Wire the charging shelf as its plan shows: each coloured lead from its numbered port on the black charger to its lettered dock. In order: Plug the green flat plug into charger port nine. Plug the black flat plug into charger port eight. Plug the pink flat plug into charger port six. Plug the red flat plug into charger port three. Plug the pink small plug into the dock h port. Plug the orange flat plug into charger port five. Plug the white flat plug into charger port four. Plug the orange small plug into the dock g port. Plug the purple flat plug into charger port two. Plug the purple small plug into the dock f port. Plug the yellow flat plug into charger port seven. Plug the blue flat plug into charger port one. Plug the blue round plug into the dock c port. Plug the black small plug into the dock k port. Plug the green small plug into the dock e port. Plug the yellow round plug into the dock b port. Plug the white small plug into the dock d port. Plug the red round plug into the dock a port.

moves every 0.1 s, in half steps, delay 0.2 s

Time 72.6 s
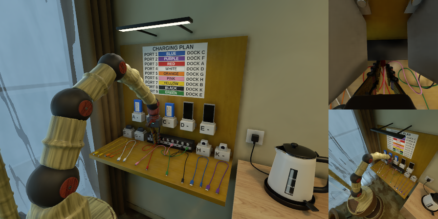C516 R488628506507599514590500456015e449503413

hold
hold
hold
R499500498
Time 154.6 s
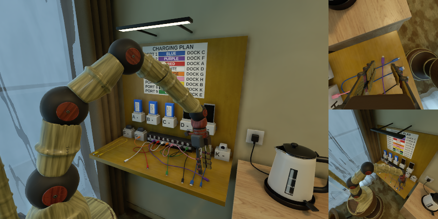C516 R550626422512599488431500428050e471496382

hold
R499498498
hold
hold
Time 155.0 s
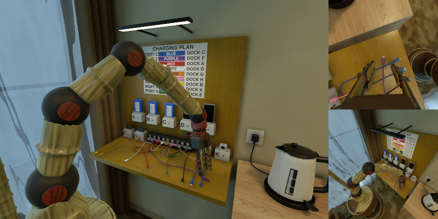C516 R550627422513598488431500428050e472497382

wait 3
R497496499
R494496502
hold
hold
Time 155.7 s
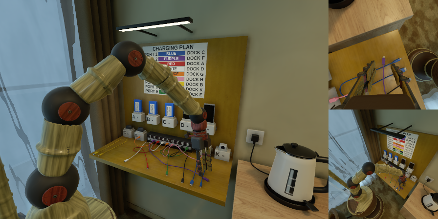C516 R550627423513598488431500428050e472497382

hold
R510512486500508500474
R520524475500516500471
R516520480500512500500
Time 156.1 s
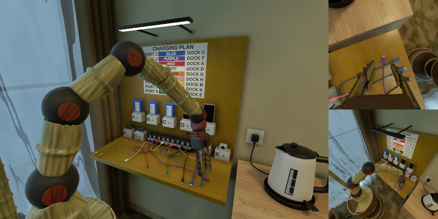C516 R550628422513598487429500429050e472497382

hold
hold
hold
hold
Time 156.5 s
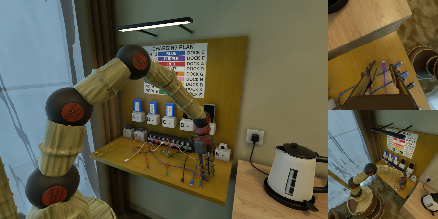C516 R553631420512598487426500433033e475499382

R499500498
R499512498
R497520502
R489516509
